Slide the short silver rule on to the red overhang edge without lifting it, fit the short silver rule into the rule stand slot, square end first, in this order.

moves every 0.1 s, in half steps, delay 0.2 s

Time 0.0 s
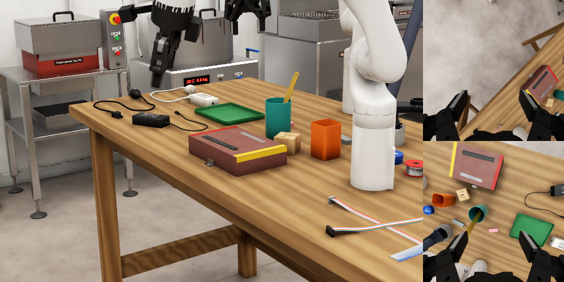C518 R520565698501599484426511566085e586464746 L470564550479594528519475595086e547468574

hold
R498502486496494500500
R496508464489484504500
R495514448485476504500
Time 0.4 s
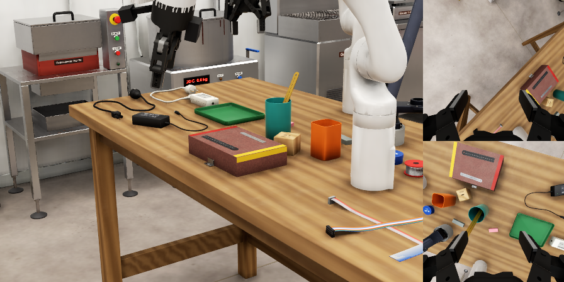C518 R520565697501599484425511565085e586464746 L470564550479594529519475595086e547468574

R495516439482472504500
R493520434481470506500
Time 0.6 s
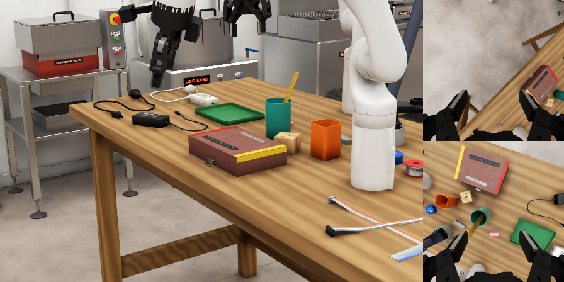C518 R519566692501598479420513559085e585464745 L470564550479594529519475595086e547468574

R495522435479470505500
R496528437479470505500
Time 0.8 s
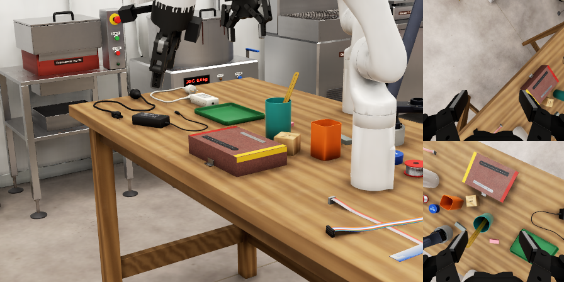C518 R519568685502596473414516549085e582465745 L470564550479594528519475595086e547468574

R497530440479470505460
R499534439478470504460
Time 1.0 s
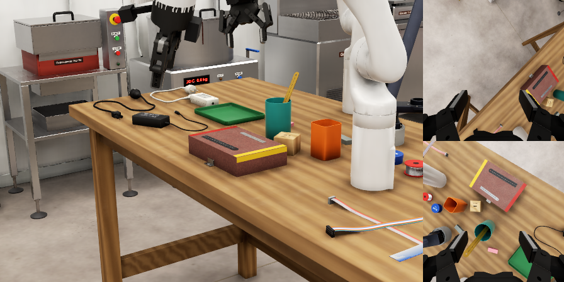C518 R518571678504594466409517537085e578466744 L470564550479594528519475595086e547468574

R497538445478470504460
R498542445479470505500
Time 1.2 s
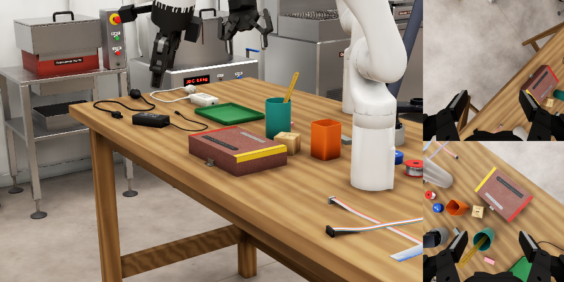C518 R518574671507591460405518524085e573468744 L470564550479594528519475595086e547468574

R498546450479470505460
R501550453479470505460
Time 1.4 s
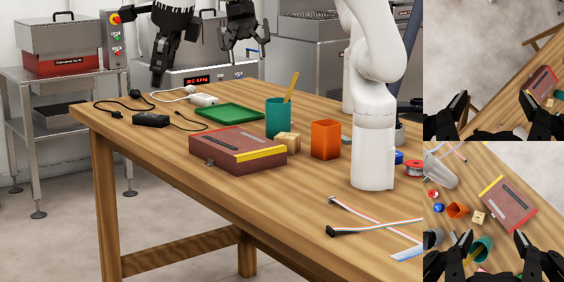C518 R518579665510588454402517512060e567470744 L470564550479594528519475595086e547468574

R500554460479470507468
R504556462478470504500
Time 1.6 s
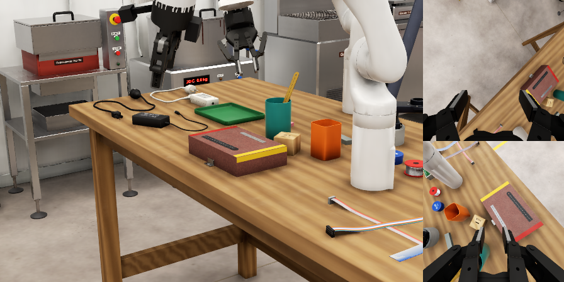C518 R517584660514585449401516499026e560474743 L470564550479594528519475595086e547468574

R503558468478470504500
R504560471479470505500
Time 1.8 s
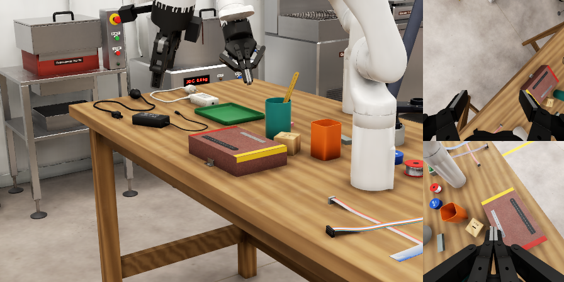C518 R518590655518581444402513486000e552479744 L470564550479594528519475595086e547468574

R504562475479470505500
R505560480480472503500e431572508
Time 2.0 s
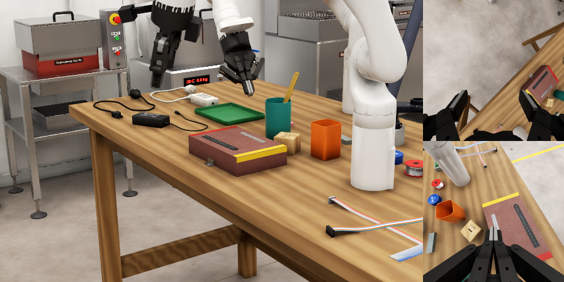C518 R518595653523578441403511477000e543485745 L470564550479594528519475595086e547468574

R505554487482476504500
R505542489487482503500
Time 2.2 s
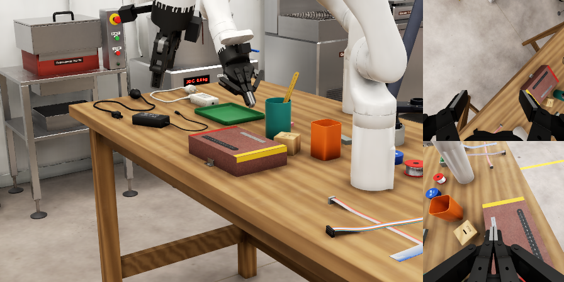C518 R519604649530573438408506462000e535493747 L470564550479594528519475595086e547468574

R504534493493490501500
R500518496
